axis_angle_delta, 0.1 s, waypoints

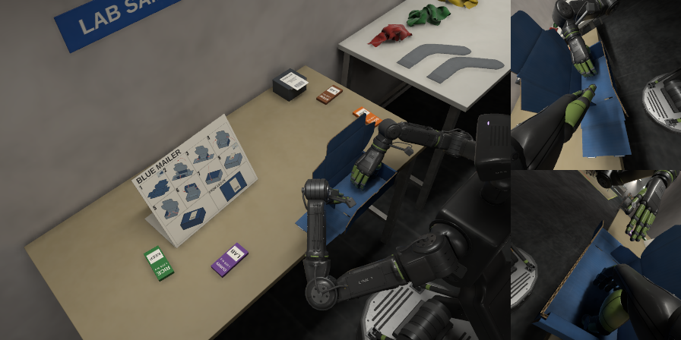R 429 -52 867, 1 0 -100, -1 100 0, 58, tips 15 11 124, 22 84 125, 4 84 125, -13 86 122, -28 88 109. L 395 216 953, -10 14 -99, -34 93 16, 28, tips 55 -104 74, 26 -140 101, 4 -154 102, -18 -145 98, -40 -121 88. Base. Camera -117 914 2186, 51 -40 -76, -68 -73 -7

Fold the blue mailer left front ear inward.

right position: -0.2 -0.2 -1.4; rotation: -0.91 0.41 -0.01 1.1; gripper: 6.0; thumb: 0.0 -0.2 0.0; index: 0.0 0.1 0.0; middle: 0.0 0.2 0.1; ring: 0.0 0.0 0.0; little: 0.0 -0.1 0.0
left position: -2.2 8.5 -1.9; rotation: -0.35 -0.31 -0.88 9.9; gripper: 2.7; thumb: 0.1 0.1 0.1; index: 0.0 -0.3 -0.4; middle: 0.0 -0.1 -0.1; ring: 0.0 0.0 0.0; little: 0.0 -0.2 -0.3
base: 0.0 0.0 0.0
